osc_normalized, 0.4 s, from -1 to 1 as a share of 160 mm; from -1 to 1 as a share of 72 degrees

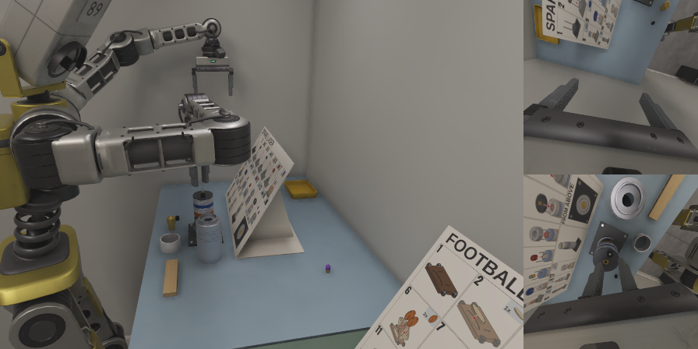R 378 -12 1044, 0 1 -100, -94 -33 0, 27. L 547 281 1241, 0 0 -100, -96 27 0, 110. Base. Camera 87 -863 1397, 47 81 -35, 87 -50 1

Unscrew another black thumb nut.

[0.010, -0.046, -0.062, -0.002, -0.003, -0.089, 0.52, 0.000, 0.000, 0.000, 0.000, 0.000, 0.000, -1.00, 0.000, 0.000, 0.000]
